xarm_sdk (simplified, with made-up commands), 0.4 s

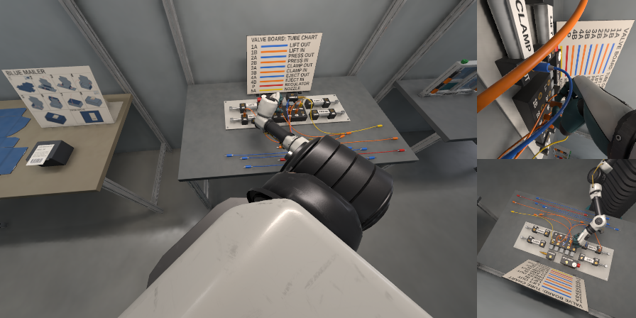R 350 -688 77, -38 -66 -64, 87 -50 0, 2, tips 17 34 106, 18 57 109, 6 45 63, -10 43 56, -22 42 51. Base. Head -45 60. Camera 40 -53 695, 35 -35 -87, -71 -71 0
arm.set_servo_cartesian([349.9, -688.1, 77.2, -179.6, 50.1, 60.5])
arm.set_gripper_position(19)
arm.move_thumb(17.0, 34.0, 106.3)
arm.move_index(18.3, 57.2, 108.8)
arm.move_middle(6.4, 45.0, 62.7)
arm.move_ring(-10.3, 42.7, 55.8)
arm.move_little(-21.9, 42.0, 50.9)
base.move(0.0, 0.0, 0.0)
head.move(-44.9, 60.0)

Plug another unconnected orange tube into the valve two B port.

arm.set_servo_cartesian([325.4, -716.9, 71.6, -179.8, 50.0, 60.4])
arm.set_gripper_position(0)
arm.move_thumb(18.0, 40.9, 103.4)
arm.move_index(19.2, 50.7, 105.4)
arm.move_middle(6.4, 45.0, 63.0)
arm.move_ring(-10.6, 42.1, 56.1)
arm.move_little(-21.4, 41.7, 51.5)
base.move(0.0, -0.1, 0.0)
